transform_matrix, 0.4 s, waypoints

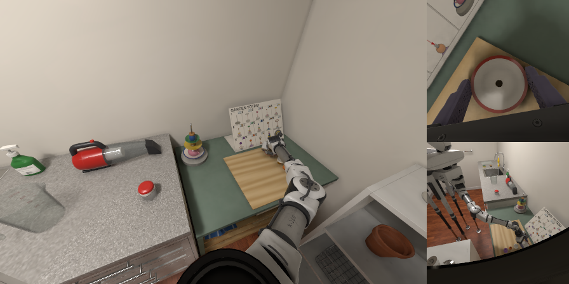R 1012 -191 28, 57 -14 -81, -24 -97 0, 74. Base. Head 14 40. Camera 252 20 695, 74 18 -65, 23 -97 0
matrix: 0.787 -0.239 0.570 1.012 -0.192 -0.971 -0.141 -0.191 0.587 0.002 -0.810 0.028; gripper: 0.074
base: 0.000 0.000 0.000
head: 0.236 0.704

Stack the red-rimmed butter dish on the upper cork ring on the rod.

matrix: 0.787 -0.237 0.569 1.012 -0.191 -0.972 -0.139 -0.190 0.586 0.001 -0.810 0.046; gripper: 0.064
